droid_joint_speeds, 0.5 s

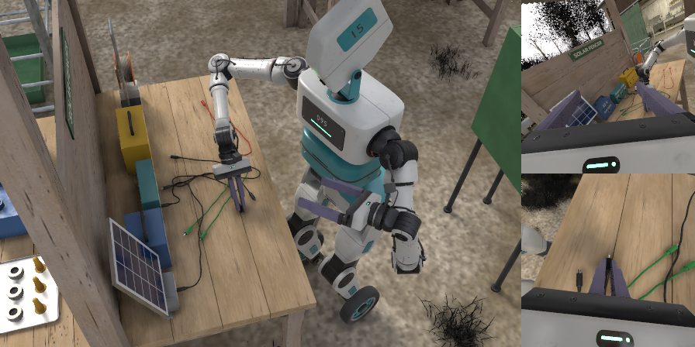R joints 64 62 -88 121 -101 44 -19, 396 -111 17, 16 57 -81, 96 -27 -1, 11. L joints 28 40 33 121 -63 91 -36, 377 236 424, 38 -92 -11, -89 -33 -32, 128. Torso joints 362. Base. Camera 1057 928 1592, -39 -54 -75, -81 59 0

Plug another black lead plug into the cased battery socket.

[0.10, -0.02, 0.08, 0.00, 0.09, 0.11, 0.06, 1.00, 0.00, 0.00, 0.00, 0.00, 0.00, 0.00, 0.00, 0.00, 0.000, 0.000, 0.000, 0.000]
